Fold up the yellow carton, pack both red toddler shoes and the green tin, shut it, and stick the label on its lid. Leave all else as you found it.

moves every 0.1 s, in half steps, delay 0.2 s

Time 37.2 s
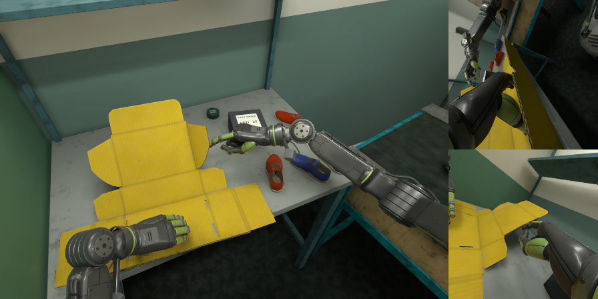C545 R506643384444583496419446524000t533578595i530611621m506540564r490538559l478537555e608633335 L463661325490591541405503470096t514514622i520396625m504394625r487393622l472396602e454644233

R525474424491484486500i499498501
R525486424491486484500i498496502
R524494428492488486500
R514498454497492492500i499498501
hold
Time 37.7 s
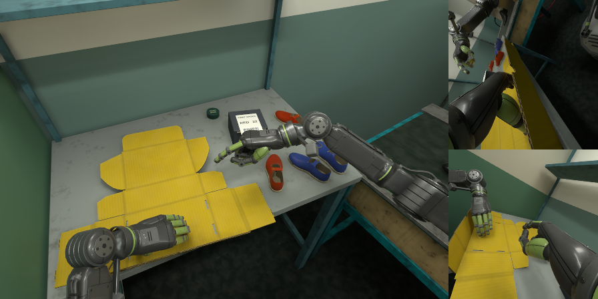C545 R514635363456587480410458516000t533578595i529611621m506540564r490538559l478537555e616629337 L463661325490591541405503470096t514513622i520396625m504394625r487393622l472396602e454644234

hold
hold
Li507513503
hold
hold
hold
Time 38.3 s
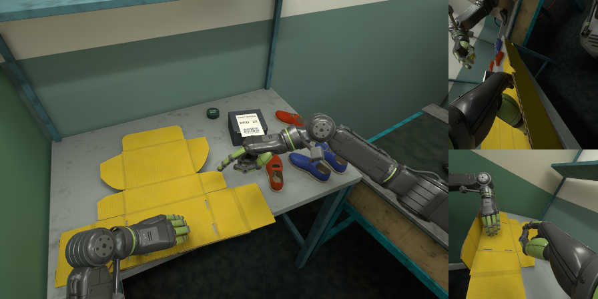C545 R515635359458588478409461514000t533578595i529610621m506540564r490538559l478537555e618629337 L463661325490591541405503470096t514513622i521396625m504394625r487393622l472396602e455644234

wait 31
Li507513503
hold
hold
hold
hold
hold
R498498499e483520489
Re466540476
Re458546471
Re454542469
Re450540470
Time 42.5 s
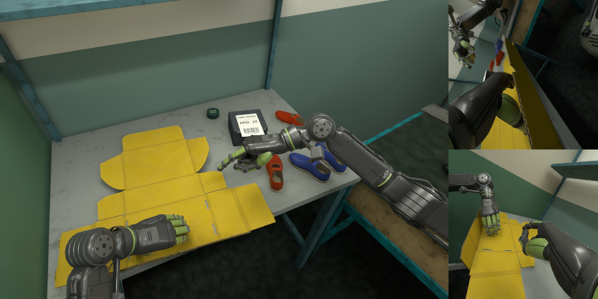C545 R515635359458588478409460514000t533578595i529610621m506540564r490538559l478537555e615634334 L463661325490591541405503470096t515513622i521396625m504394625r487393622l472396602e455644233

Re446536468
Re444530468 Li506513503
Re461516479
R500500500
hold
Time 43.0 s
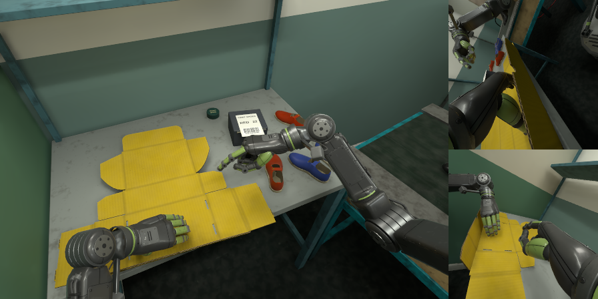C545 R515635359458588478409460514000t533578595i529610621m506540564r490538559l478537555e601644326 L463661325490591541405503470096t515513622i521396625m504394625r487393622l472396602e455644234

hold
hold
hold
R501506524507512492500
R504516546517526485500
R504518555519530484500
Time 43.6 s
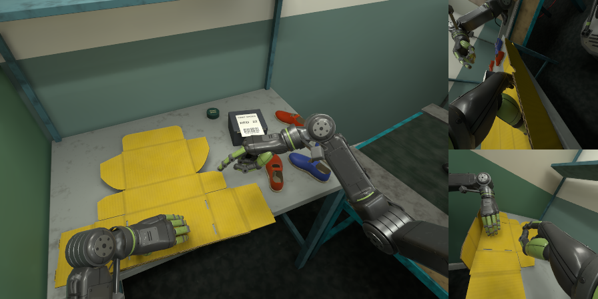C545 R515636360459589479409461515000t533578595i529610621m506540564r490538559l478537555e599645325 L463661325490591541405503470096t514513622i521396625m504394625r487393622l472396602e455644233

R504520557519530484500
R500524556517530485500
R496528554514532486500
R491532552513534490500
R487536551509536493500
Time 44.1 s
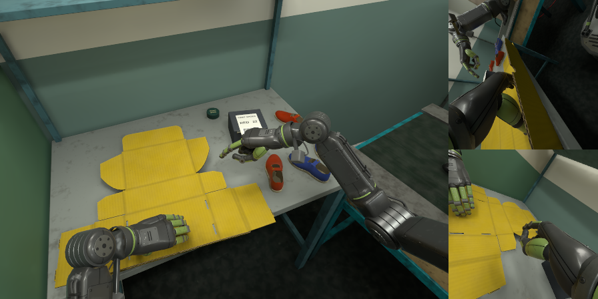C545 R517642376471595504411471535000t533578595i529610621m506540564r490538559l478537555e600643327 L463661325490591541405503470096t515513622i521396625m504394625r487393622l472396602e455644233

R483540549508536497500
R481544549508536497500e476506489
R476554540506528500500e486506492
R470564529507518505500e496504494
R465574519508510507500e500506494
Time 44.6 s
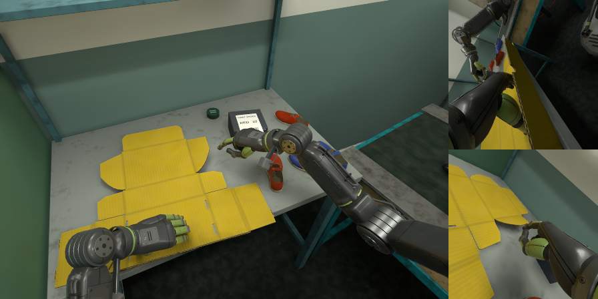C545 R513653391480596520425472560000t533578595i529610621m506540564r490538559l478537555e595644325 L463661325490591541405503470096t515513622i521396625m504394625r487393622l472396602e455644233

R465572512508506507500e501502498
R464550510507500509500e496498500
R466516510508492512500
R473498509509488516500
R483490506507484520500
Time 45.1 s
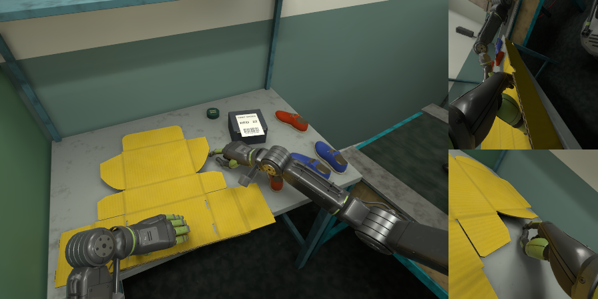C545 R504669396474593527431463562000t533578595i529610621m506540564r490538559l478537555e594644324 L463661325490591541405503470096t515513622i521396625m504394625r487393622l472396602e455644233

R489482502507478522500
R492476499507474520500e529480524
R497476497504476517500
R498476493499478513500
R498476493496478509500
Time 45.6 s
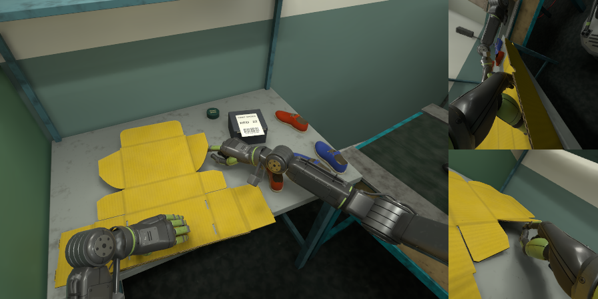C545 R499665397453584526429446545000t533578595i528610622m506540564r490538559l478537555e598641328 L463661325490591541405503470096t515513622i521396625m504394625r487393622l472396602e455644233

R499476491497478507500
R499464485496478505500
R499450480492476503500i501500499
R498442478489474500500 Li505513503
R498446478489476500500
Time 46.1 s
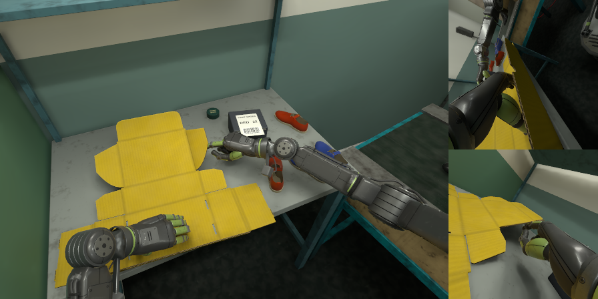C545 R499657394443581513425442532000t533578595i528609622m506540564r490538559l478537555e602635334 L463661325490591541405503470096t515513622i521396625m504394625r487393622l472396602e455644233

R498466484i501501499
Ri501503499
R499496497500498500500i501504499
R498498499i501505499
hold
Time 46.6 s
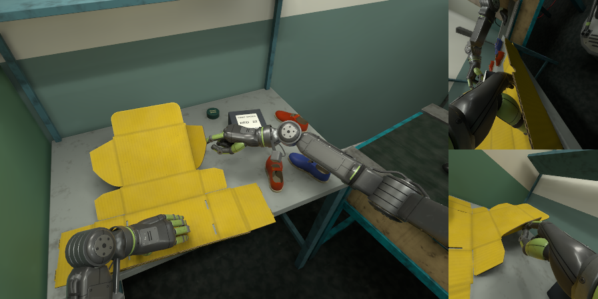C545 R499648390442582501421444525000t533578595i528607622m506540564r490538559l478537555e601630337 L463661325490591541405503470096t515513622i521396625m504394625r487393622l472396602e455644233

Ri502505498
hold
Ri502506498
Ri501505498
Ri501505498
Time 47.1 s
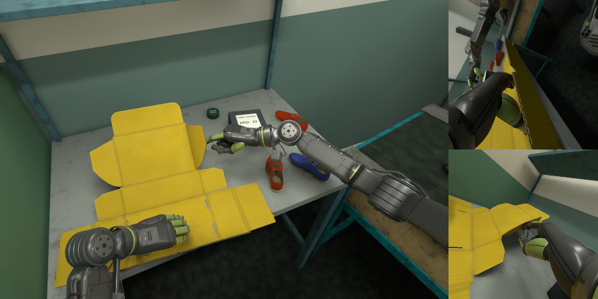C545 R499648390442581501421444524000t533578595i529607622m506540564r490538559l478537555e601630337 L463661325490591541405503470096t515513622i521396625m504394625r487393622l472396602e455644233

Ri501505498
hold
R500496496
R509478478494492498500i502505498
R519458456490482494500
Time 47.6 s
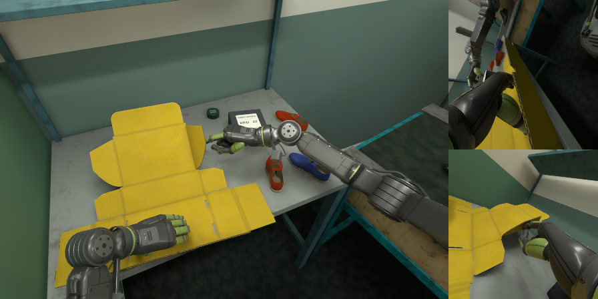C545 R499648390442581501421444525000t533578595i529609621m506540564r490538559l478537555e601630337 L463661325490591541405503470096t515513622i521396625m504394625r487393622l472396602e455644233

R525452441488480491500
R523458434491482490500
R524468428491484490500e539484509
R525476424490486487500
R525486424492488486500
